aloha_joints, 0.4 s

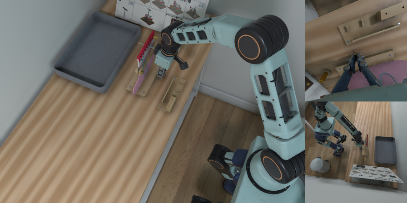R joints 36 37 11 98 -5 37 -21, 534 -243 801, 16 -1 -99, 5 100 0, 8. Torso joints 255. Base. Camera 262 346 1825, 22 -39 -89, -90 -44 -3
[0.629, 0.650, 0.196, 1.702, -0.087, 0.649, -0.366, 0.06, 0.255, 0.000, 0.000, 0.000]

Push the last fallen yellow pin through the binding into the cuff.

[0.621, 0.652, 0.189, 1.704, -0.094, 0.644, -0.359, 0.00, 0.254, 0.000, 0.000, 0.000]
